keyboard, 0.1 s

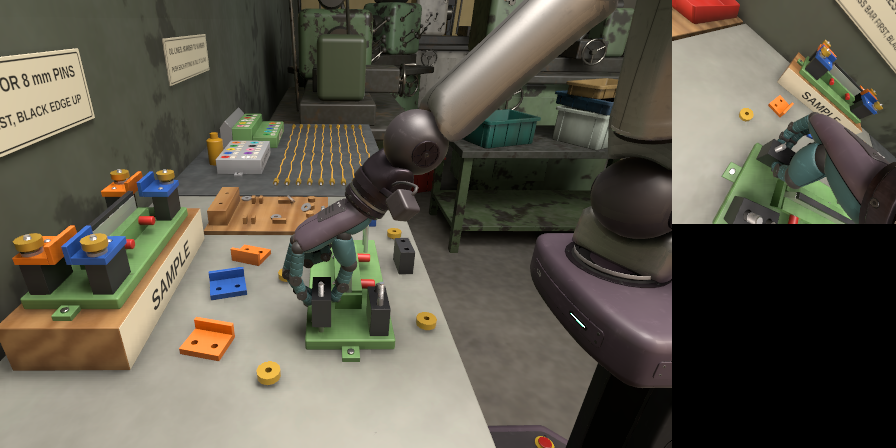R -17 336 471, 0 100 0, -100 0 -1, 21, tips 16 29 124, 24 64 125, 7 65 125, -10 43 56, -22 42 51. Base. Camera 408, 0 44 90, 100 -1 0

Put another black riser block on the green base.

> f3 x15
